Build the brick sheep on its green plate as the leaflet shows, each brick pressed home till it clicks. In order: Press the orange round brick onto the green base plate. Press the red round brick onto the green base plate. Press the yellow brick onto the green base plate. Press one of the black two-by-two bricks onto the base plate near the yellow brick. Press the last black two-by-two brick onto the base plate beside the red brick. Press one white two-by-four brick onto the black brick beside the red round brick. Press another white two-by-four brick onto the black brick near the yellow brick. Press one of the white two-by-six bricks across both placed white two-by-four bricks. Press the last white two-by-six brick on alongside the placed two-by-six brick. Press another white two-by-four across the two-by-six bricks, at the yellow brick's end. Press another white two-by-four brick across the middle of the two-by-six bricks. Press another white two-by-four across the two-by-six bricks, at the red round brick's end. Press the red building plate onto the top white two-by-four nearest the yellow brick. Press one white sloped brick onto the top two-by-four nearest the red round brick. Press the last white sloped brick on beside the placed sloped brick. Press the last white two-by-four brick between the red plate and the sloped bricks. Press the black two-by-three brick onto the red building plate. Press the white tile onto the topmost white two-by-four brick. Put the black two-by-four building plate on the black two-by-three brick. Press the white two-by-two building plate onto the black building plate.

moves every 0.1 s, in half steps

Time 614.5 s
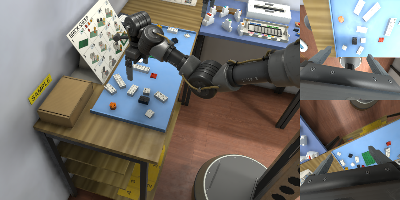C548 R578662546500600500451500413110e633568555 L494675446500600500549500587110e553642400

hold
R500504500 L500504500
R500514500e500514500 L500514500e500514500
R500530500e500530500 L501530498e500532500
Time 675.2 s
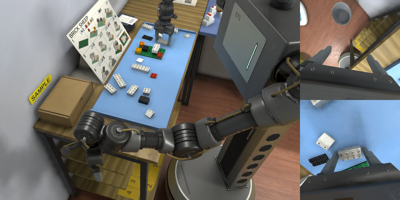C548 R527727570500600500584500446077e569613581 L462706357500600500481500598110e536673360

R500500500500500500460
R500500500500500500460
R501500498500500500460
R500498500500500500460
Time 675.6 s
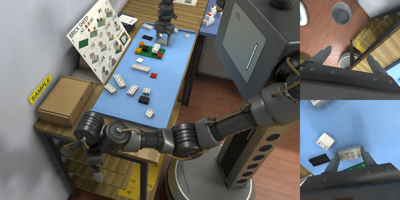C548 R527727570500600500584500446062e569613581 L462706357500600500481500598110e536673360

R500498500500500500490
R500492500500502500490
R499478497500504500490
R495464496500514500500
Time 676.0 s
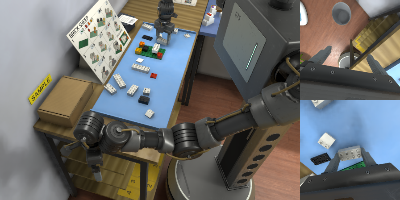C548 R527725570500600500583500445062e571613581 L462706357500600500481500598110e536673360

R490458493500526500500
R485460489501538498500
R479466484501540498500
R473472478500542500500
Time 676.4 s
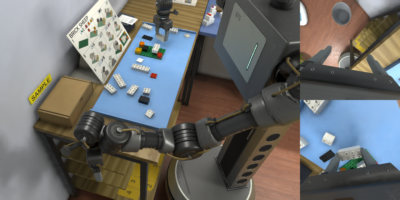C548 R524717568500600500567500426062e572612581 L462706357500600500481500598110e536673360

R471476477498542499500
R469480477500542500500
R469482477500540500500
R467486476500540500500
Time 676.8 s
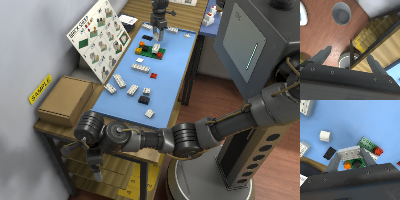C548 R518713563500600500544500410062e568612580 L462706357500600500481500598110e536673360

R467488476500542500500
R466494473500542500500
R466496473500540500500
R466500473500540500500
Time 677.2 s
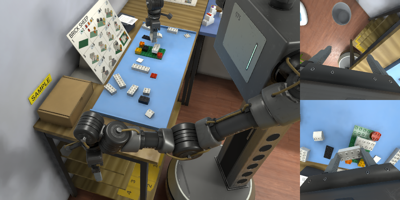C548 R511712558500600500517500401062e560612579 L462706357500600500481500598110e536673360

R465500475500542500500
R465502475500542500500
R466502473500542500500
R468508474499540502500
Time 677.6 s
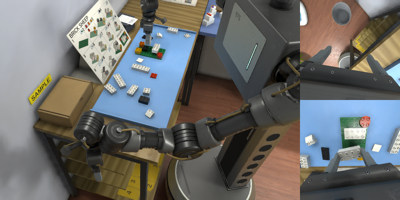C548 R505712554500600500491500400062e552613577 L462706357500600500481500598110e536673360

R474520479499538502500
R482528487500530500500
R492528494500518500500
R496522498
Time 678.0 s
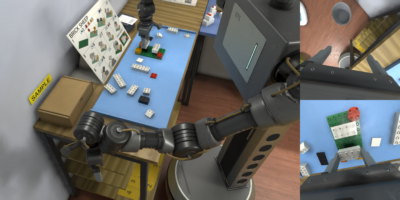C548 R501718551500600500470500405062e546614574 L462706356500600500481500598110e536673360

hold
hold
hold
hold
hold
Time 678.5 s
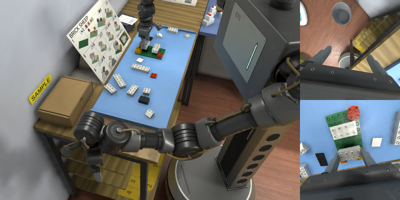C548 R501718551500600500470500404062e546615574 L462706356500600500481500598110e536673360

R503504499
R503508499
R503510499
R500508500
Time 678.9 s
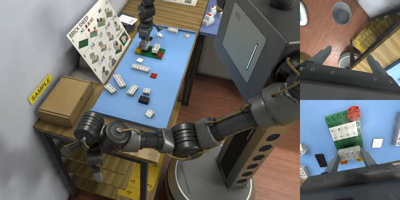C548 R501720550500600500470500404062e545615574 L462706357500600500481500598110e536673360

hold
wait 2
R499502502
R496502503
R496502505
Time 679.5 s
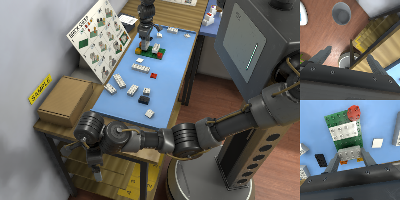C548 R501720551500600500470500404062e545615574 L462706356500600500481500598110e536673360

R498504504
R500508500
R504514497
R504522497
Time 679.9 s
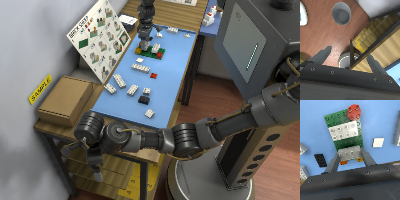C548 R501721551499600500470500404062e545615574 L462706356500600500481500598110e536673360

R504528497
R504530497
hold
hold
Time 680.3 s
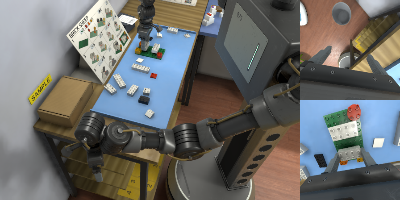C548 R501721551499600500470500405062e544616573 L463706356500600500481500598110e536673360

R504518497
R504508497
R504502497
R504500497498500499512
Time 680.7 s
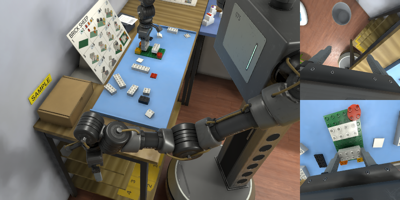C548 R501721551500600500470500405062e545616574 L462707357500600500481500598110e536673360

R504498497
hold
hold
R500498500
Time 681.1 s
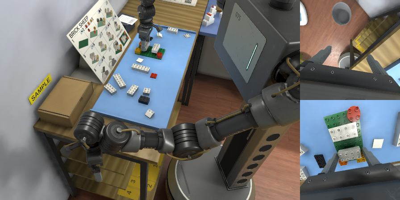C548 R501721550500600500470500404074e545615574 L462706356500600500481500598110e536673360

R500486500
R499470497
R494452489500496500500
R489442473500490500500
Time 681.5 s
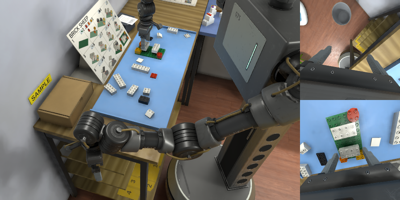C548 R501716550500600500471500404074e547614575 L462706357500600500481500598110e536673360

R473456445500482500500e462484487
R460480420501474498500e431490468
R451498402501468498500
R452504396500466500535
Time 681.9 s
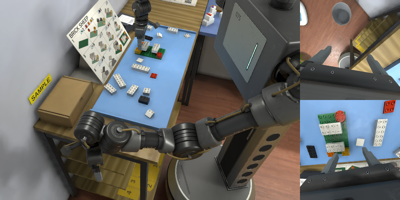C548 R494710536500600500486500401074e536612570 L462706357500600500481500598110e536673360

R453506394500464500500
R454506397500464500500
R452506396500466500500
R450506395500466500500e417502422
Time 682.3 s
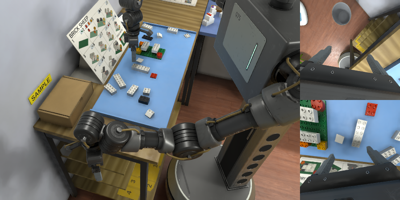C548 R484711516500600500511500401107e518614557 L462706357500600500481500598110e536673360

R450506395500466500500e422498417
R450506395499464502500
R452508396499466502500
R455510402500468500500
